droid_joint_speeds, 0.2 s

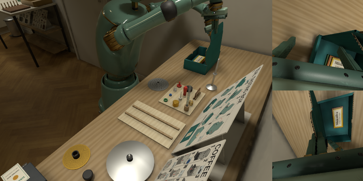R joints 140 -11 -106 43 -103 115 -61, 651 36 256, 17 -6 -98, -94 28 -18, 2. L joints 124 46 -99 100 102 -76 69, 677 199 130, 47 -16 -87, -19 -98 7, 110. Torso joints 115. Base. Camera 625 -1056 666, -32 70 -63, 93 37 -6

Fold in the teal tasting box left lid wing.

[0.00, 0.00, 0.00, 0.00, 0.00, 0.00, 0.00, 1.00, 0.05, 0.19, 0.04, 0.05, 0.52, -0.27, -0.57, 0.00, 0.000, 0.000, 0.000, 0.00]
